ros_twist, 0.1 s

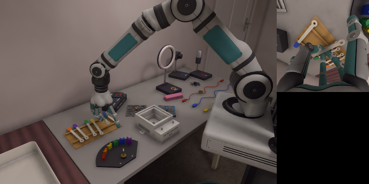R 628 141 71, 6 -1 -100, 47 89 2, 8, tips 0 -12 145, 94 -31 143, 7 10 145, -6 10 145, -94 -31 143. Base. Camera 119 756 611, 41 -79 -46, -89 -46 0

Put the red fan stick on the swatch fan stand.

twist: {linear: {x: -0.080, y: 0.094, z: 0.011}, angular: {x: 0.00, y: -0.05, z: 0.68}}
gripper: {position: 0.000}
thumb: {thumb_x: 0.000, thumb_y: 0.000, thumb_z: 0.000}
index: {index_x: -0.015, index_y: 0.007, index_z: 0.003}
middle: {middle_x: 0.000, middle_y: 0.000, middle_z: 0.000}
ring: {ring_x: 0.000, ring_y: 0.000, ring_z: 0.000}
little: {little_x: 0.015, little_y: 0.007, little_z: 0.003}
cmd_vel: {linear: {x: 0.000, y: 0.000}, angular: {z: 0.00}}
